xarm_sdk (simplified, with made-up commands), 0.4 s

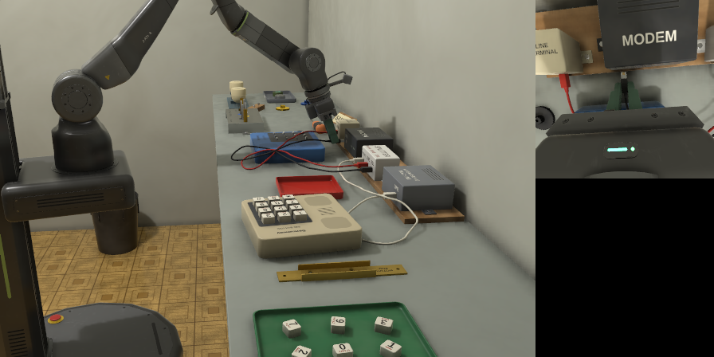R 726 -84 847, 34 -8 -94, -22 -98 0, 11. Base. Camera 75 -1427 1242, 30 89 -33, 95 -32 0
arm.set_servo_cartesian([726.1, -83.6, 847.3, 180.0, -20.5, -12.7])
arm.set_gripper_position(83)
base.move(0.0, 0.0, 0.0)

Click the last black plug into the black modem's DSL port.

arm.set_servo_cartesian([735.7, -85.3, 844.7, 180.0, -20.6, -12.7])
arm.set_gripper_position(0)
base.move(0.1, 0.0, 0.0)
